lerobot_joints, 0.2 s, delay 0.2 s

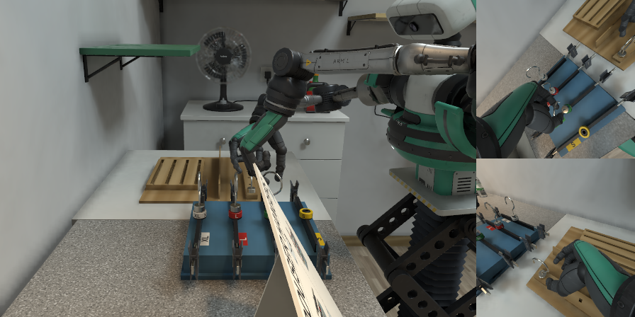R joints 59 61 -60 118 72 -46 51, 479 -81 77, -13 56 -82, 97 22 0, 20, tips 15 22 124, 15 71 126, 7 43 74, -10 40 66, -22 39 59. L joints 132 55 -120 113 97 -72 46, 451 192 150, -34 6 -94, -93 13 34, 2, tips 17 -35 123, 16 -60 124, 6 -43 73, -10 -40 65, -21 -39 59. Torso joints 273. Base. Camera 553 927 421, -4 -95 -30, -100 4 2
{"right_j1.pos": 59.2, "right_j2.pos": 60.8, "right_j3.pos": -60.3, "right_j4.pos": 117.6, "right_j5.pos": 72.3, "right_j6.pos": -46.2, "right_j7.pos": 51.0, "right_grip.pos": 21, "right_thumb_x.pos": 14.8, "right_thumb_y.pos": 22.3, "right_thumb_z.pos": 124.1, "right_index_x.pos": 15.2, "right_index_y.pos": 71.4, "right_index_z.pos": 125.7, "right_middle_x.pos": 6.5, "right_middle_y.pos": 43.2, "right_middle_z.pos": 74.1, "right_ring_x.pos": -9.8, "right_ring_y.pos": 40.4, "right_ring_z.pos": 66.0, "right_little_x.pos": -21.7, "right_little_y.pos": 39.4, "right_little_z.pos": 59.1, "left_j1.pos": 132.3, "left_j2.pos": 55.4, "left_j3.pos": -119.7, "left_j4.pos": 113.0, "left_j5.pos": 96.8, "left_j6.pos": -72.4, "left_j7.pos": 45.7, "left_grip.pos": 2, "left_thumb_x.pos": 16.6, "left_thumb_y.pos": -35.0, "left_thumb_z.pos": 123.0, "left_index_x.pos": 15.8, "left_index_y.pos": -60.3, "left_index_z.pos": 124.1, "left_middle_x.pos": 6.3, "left_middle_y.pos": -43.5, "left_middle_z.pos": 72.8, "left_ring_x.pos": -9.7, "left_ring_y.pos": -40.1, "left_ring_z.pos": 65.1, "left_little_x.pos": -21.4, "left_little_y.pos": -39.1, "left_little_z.pos": 58.7, "t1.pos": 272.9, "forward.pos": 0.0, "left.pos": 0.0, "turn_left.pos": 0.0}

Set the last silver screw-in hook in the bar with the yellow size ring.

{"right_j1.pos": 59.1, "right_j2.pos": 60.8, "right_j3.pos": -60.3, "right_j4.pos": 117.6, "right_j5.pos": 72.4, "right_j6.pos": -46.2, "right_j7.pos": 51.0, "right_grip.pos": 21, "right_thumb_x.pos": 14.6, "right_thumb_y.pos": 22.2, "right_thumb_z.pos": 124.1, "right_index_x.pos": 15.1, "right_index_y.pos": 71.2, "right_index_z.pos": 125.6, "right_middle_x.pos": 6.5, "right_middle_y.pos": 43.3, "right_middle_z.pos": 74.3, "right_ring_x.pos": -9.9, "right_ring_y.pos": 40.4, "right_ring_z.pos": 66.1, "right_little_x.pos": -21.3, "right_little_y.pos": 39.3, "right_little_z.pos": 58.6, "left_j1.pos": 124.6, "left_j2.pos": 55.8, "left_j3.pos": -112.3, "left_j4.pos": 106.7, "left_j5.pos": 111.0, "left_j6.pos": -71.5, "left_j7.pos": -18.8, "left_grip.pos": 1, "left_thumb_x.pos": 16.0, "left_thumb_y.pos": -35.2, "left_thumb_z.pos": 123.2, "left_index_x.pos": 16.1, "left_index_y.pos": -59.0, "left_index_z.pos": 123.4, "left_middle_x.pos": 6.4, "left_middle_y.pos": -43.6, "left_middle_z.pos": 68.0, "left_ring_x.pos": -9.6, "left_ring_y.pos": -40.0, "left_ring_z.pos": 60.5, "left_little_x.pos": -20.0, "left_little_y.pos": -39.1, "left_little_z.pos": 55.1, "t1.pos": 273.1, "forward.pos": 0.0, "left.pos": 0.2, "turn_left.pos": 0.0}
